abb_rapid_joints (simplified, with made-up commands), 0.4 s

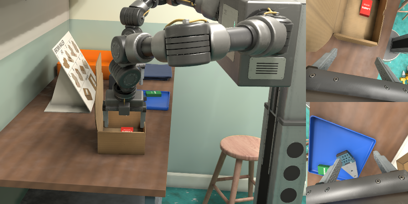R joints 104 51 -122 116 -67 -1 37, 450 -360 100, 0 0 -100, 90 43 0, 84. L joints 95 46 -106 110 -55 11 64, 490 206 135, -2 -43 -90, -100 4 0, 100. Torso joints 746. Base. Camera 521 1539 653, -8 -94 -32, -100 8 4
T_ROB_R: MoveAbsJ [103.8,50.9,-122.2,115.7,-66.8,-1.0,36.9], v10, fine, tool0;
T_ROB_R: g_MoveTo 83.6;
T_ROB_L: MoveAbsJ [94.9,45.9,-105.9,110.4,-54.8,10.7,63.7], v10, fine, tool0;
T_ROB_L: g_MoveTo 99.9;
Set_torso [746.4];
Set_base [0.0,0.0,0.0];

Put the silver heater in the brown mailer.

T_ROB_R: MoveAbsJ [103.7,61.4,-124.6,108.3,-66.7,-0.6,11.9], v300, fine, tool0;
